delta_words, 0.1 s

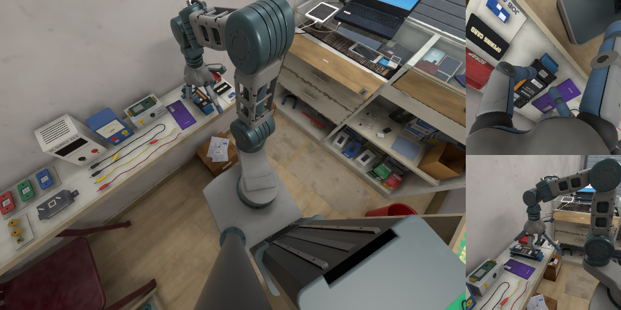R -133 529 513, 0 100 0, -75 0 -67, 39, tips 0 -30 157, 124 0 139, 0 28 156, -123 0 139. Base. Camera 1452, 0 92 40, 100 0 0

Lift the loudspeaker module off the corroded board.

R down 4 away 1 tipaway 0 close 14t500503499i498500501m500496498r502500502 B500500500
